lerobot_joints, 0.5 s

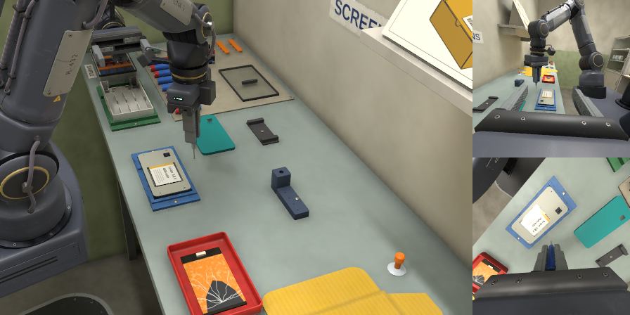R joints 0 20 17 115 -31 56 -94, 389 -159 98, 1 -1 -100, 77 64 0, 12. L joints 20 37 2 110 53 89 -147, 371 100 164, -20 -98 0, -98 20 0, 94. Torso joints 498. Base. Camera -14 -908 640, 46 68 -58, 83 -55 1
{"right_j1.pos": -0.4, "right_j2.pos": 20.2, "right_j3.pos": 16.7, "right_j4.pos": 114.9, "right_j5.pos": -31.3, "right_j6.pos": 55.5, "right_j7.pos": -93.5, "right_grip.pos": 11, "left_j1.pos": 20.3, "left_j2.pos": 37.4, "left_j3.pos": 1.7, "left_j4.pos": 109.6, "left_j5.pos": 52.9, "left_j6.pos": 88.6, "left_j7.pos": -147.5, "left_grip.pos": 85, "t1.pos": 498.2, "forward.pos": 0.0, "left.pos": 0.0, "turn_left.pos": 0.0}

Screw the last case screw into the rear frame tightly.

{"right_j1.pos": -10.5, "right_j2.pos": 24.0, "right_j3.pos": 25.4, "right_j4.pos": 121.7, "right_j5.pos": -33.7, "right_j6.pos": 53.6, "right_j7.pos": -97.4, "right_grip.pos": 0, "left_j1.pos": 20.3, "left_j2.pos": 37.4, "left_j3.pos": 1.7, "left_j4.pos": 109.6, "left_j5.pos": 53.0, "left_j6.pos": 88.6, "left_j7.pos": -147.5, "left_grip.pos": 85, "t1.pos": 498.2, "forward.pos": -0.1, "left.pos": -0.1, "turn_left.pos": 0.0}
